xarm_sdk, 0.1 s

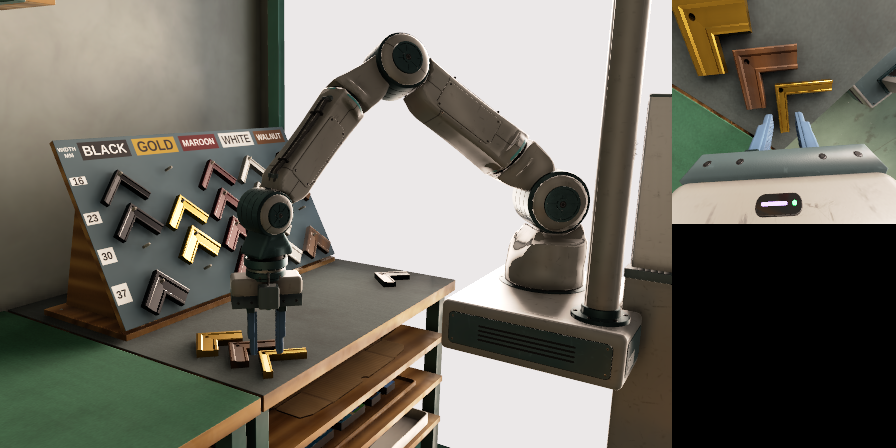R 371 451 42, 0 0 -100, -69 -73 0, 31. Camera -277 1203 449, 55 -81 -20, -82 -57 1
arm.set_servo_cartesian([370.9, 451.3, 41.7, -180.0, 0.0, -43.3])
arm.set_gripper_position(238)

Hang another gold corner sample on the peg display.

arm.set_servo_cartesian([367.5, 455.2, 29.5, -179.9, 0.1, -43.3])
